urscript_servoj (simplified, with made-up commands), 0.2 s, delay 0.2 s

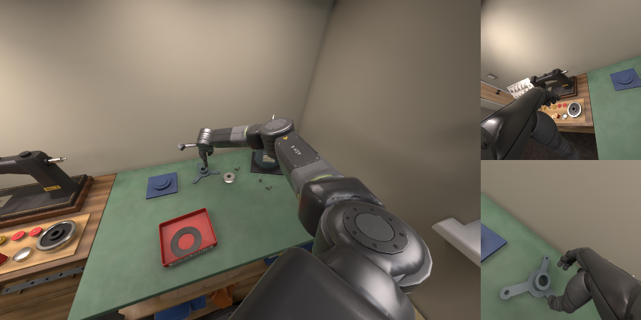R joints 82 41 -104 59 -121 47 -116, 648 -382 85, 0 0 -100, 90 -43 0, 60, tips 15 9 124, 24 84 125, 6 85 125, -10 40 66, -22 39 60. L joints 111 37 -85 95 -103 86 -122, 531 147 418, 0 0 -100, -100 0 0, 96, tips 15 12 123, 21 -106 124, 4 -106 125, -13 -107 122, -28 -104 102. Torso joints 349. Base. Head -44 40. Camera 59 -60 650, 54 -53 -65, -69 -72 1
right: servoj([1.4228, 0.7104, -1.8078, 1.0376, -2.1145, 0.8249, -2.0325])
right: rq_move(95)
right: set_thumb([0.015, 0.009, 0.124])
right: set_index([0.024, 0.084, 0.125])
right: set_middle([0.006, 0.085, 0.125])
right: set_ring([-0.010, 0.040, 0.066])
right: set_little([-0.022, 0.039, 0.060])
left: servoj([1.9387, 0.6533, -1.4824, 1.6627, -1.8059, 1.5054, -2.1350])
left: rq_move(0)
left: set_thumb([0.015, 0.012, 0.123])
left: set_index([0.021, -0.106, 0.124])
left: set_middle([0.004, -0.106, 0.125])
left: set_ring([-0.013, -0.107, 0.122])
left: set_little([-0.028, -0.104, 0.102])
set_torso([0.349])
set_base([0.000, 0.000, 0.0000])
set_head([-0.7677, 0.7034])

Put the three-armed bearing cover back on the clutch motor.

right: servoj([1.3597, 0.6452, -1.8104, 0.9421, -2.1180, 0.7394, -2.0675])
right: rq_move(96)
right: set_middle([0.007, 0.085, 0.125])
right: set_little([-0.021, 0.039, 0.059])
left: servoj([1.9390, 0.6544, -1.4820, 1.6643, -1.8053, 1.5058, -2.1344])
set_base([0.000, 0.000, -0.0003])
